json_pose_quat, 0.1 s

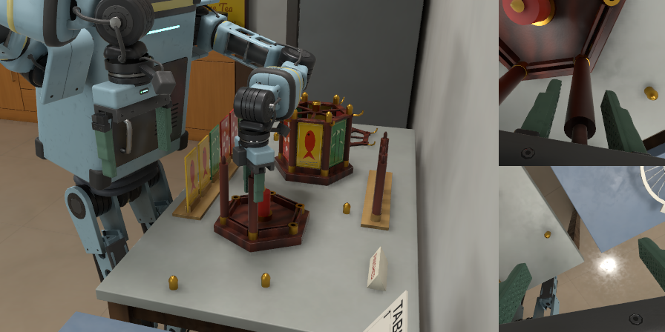R 412 -381 372, 0 0 -100, 0 -100 0, 110. L 399 -24 149, 0 0 -100, 84 -54 0, 42. Base. Camera 956 -905 690, -49 76 -42, 84 54 0
{"right": {"position": [0.412, -0.381, 0.372], "rotation": [0.001, 1.000, 0.000, 0.001], "gripper": 0.110}, "left": {"position": [0.399, -0.024, 0.149], "rotation": [0.001, -0.877, -0.480, 0.002], "gripper": 0.042}, "base": [0.000, 0.000, 0.000]}

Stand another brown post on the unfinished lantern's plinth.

{"right": {"rotation": [0.000, 1.000, -0.001, 0.002]}}
